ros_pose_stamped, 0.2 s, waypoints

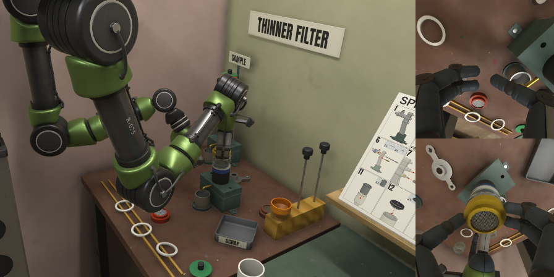R 523 -26 172, -3 3 -100, -57 -82 -1, 50, tips 0 -35 133, 12 33 133, -12 33 133. L 441 59 91, 0 0 -100, 57 -82 0, 14, tips 0 16 130, 12 -15 131, -12 -14 130. Base. Camera -112 -847 695, 52 74 -42, 83 -56 5
right_pose: {position: {x: 0.5227, y: -0.0263, z: 0.1723}, orientation: {x: -0.954, y: 0.300, z: 0.018, w: 0.010}}
right_gripper: {position: 0.0504}
right_thumb: {thumb_x: 0.0000, thumb_y: -0.0345, thumb_z: 0.1326}
right_index: {index_x: 0.0115, index_y: 0.0330, index_z: 0.1331}
right_middle: {middle_x: -0.0115, middle_y: 0.0330, middle_z: 0.1332}
left_pose: {position: {x: 0.4405, y: 0.0592, z: 0.0915}, orientation: {x: -0.953, y: -0.301, z: -0.001, w: 0.000}}
left_gripper: {position: 0.0138}
left_thumb: {thumb_x: 0.0000, thumb_y: 0.0162, thumb_z: 0.1297}
left_index: {index_x: 0.0115, index_y: -0.0150, index_z: 0.1307}
left_middle: {middle_x: -0.0115, middle_y: -0.0144, middle_z: 0.1303}
base: {forward: 0.0000, left: 0.0000, turn_left: 0.000}

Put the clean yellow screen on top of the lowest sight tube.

right_pose: {position: {x: 0.5225, y: -0.0258, z: 0.1682}, orientation: {x: -0.954, y: 0.300, z: 0.019, w: 0.010}}
right_gripper: {position: 0.0355}
right_thumb: {thumb_x: 0.0000, thumb_y: -0.0290, thumb_z: 0.1317}
right_index: {index_x: 0.0115, index_y: 0.0286, index_z: 0.1331}
right_middle: {middle_x: -0.0115, middle_y: 0.0283, middle_z: 0.1315}
left_pose: {position: {x: 0.4404, y: 0.0593, z: 0.0915}, orientation: {x: -0.953, y: -0.301, z: -0.001, w: 0.000}}
left_gripper: {position: 0.0140}
left_thumb: {thumb_x: 0.0000, thumb_y: 0.0164, thumb_z: 0.1298}
left_index: {index_x: 0.0115, index_y: -0.0153, index_z: 0.1306}
left_middle: {middle_x: -0.0115, middle_y: -0.0145, middle_z: 0.1302}
